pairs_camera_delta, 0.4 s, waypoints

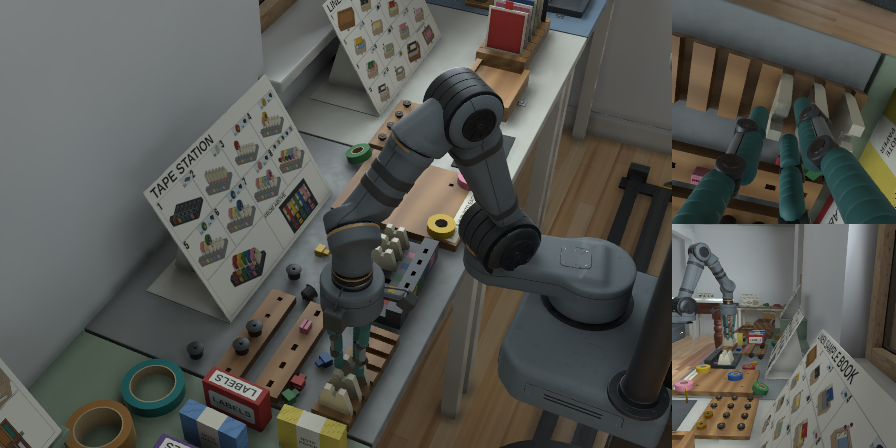R 27 229 1473, 1 74 67, 55 55 -62, 28. Base. Camera 1232, -1 -74 -67

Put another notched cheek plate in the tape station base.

position x=+0 y=+13 z=+11 rotation rx=-0.1 ry=-0.1 rz=+0.0 | base forward=+0 left=+0 turn_left=+0.0
